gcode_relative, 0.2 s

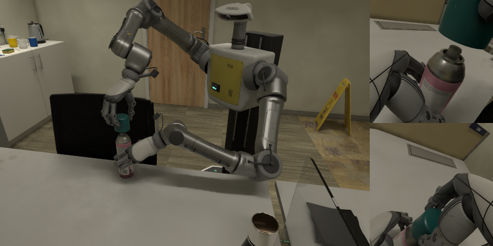R 694 80 247, -1 4 -100, 98 18 0, 44, tips 13 17 134, 25 74 135, 7 80 135, -11 76 131. L 698 69 92, 28 -73 -62, -94 -35 0, 53, tips 12 -13 134, 25 -80 136, 6 -85 135, -12 -81 131. Camera 981 834 638, -53 -71 -45, -81 59 3

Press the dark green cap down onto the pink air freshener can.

T1 G91 G1 X0.5 Y-0.1 Z-2.1 A0.0 B0.0 C0.0 S28.4
T2 G91 G1 X0.0 Y0.0 Z0.0 A0.0 B0.0 C0.0 S34.6
T2 M100 (thumb) 3.0 -29.4 -8.6
T2 M100 (index) -1.8 15.6 -3.9
T2 M100 (middle) 0.0 8.5 -2.2
T2 M100 (ring) -0.5 3.9 -1.0
